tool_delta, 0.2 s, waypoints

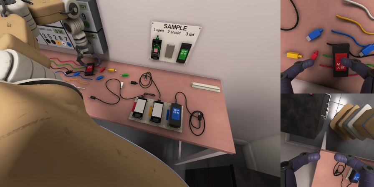R 360 319 -27, 0 100 0, -100 0 4, 27, tips 0 -22 130, 0 21 130. L -300 463 550, 2 100 -1, -99 2 -10, 55, tips 0 36 135, 0 -36 136. Base. Head 42 54. Camera 525, 0 81 59, 100 0 0

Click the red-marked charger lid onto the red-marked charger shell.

R500500500500500500499t500500500i500500500 L472532514500499501499t500500500i500500500 B500500500
